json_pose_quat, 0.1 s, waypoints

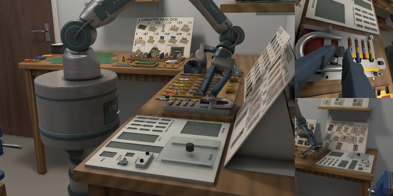R 545 4 79, -28 -64 -71, -96 24 17, 21. Base. Camera 748 -1232 423, -32 90 -29, 95 32 -3
{"arm": {"position": [0.545, 0.004, 0.079], "rotation": [0.340, 0.595, -0.709, 0.166], "gripper": 0.021}, "base": [0.000, 0.000, 0.000]}

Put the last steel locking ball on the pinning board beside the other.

{"arm": {"position": [0.546, 0.004, 0.078], "rotation": [0.339, 0.595, -0.709, 0.166]}}
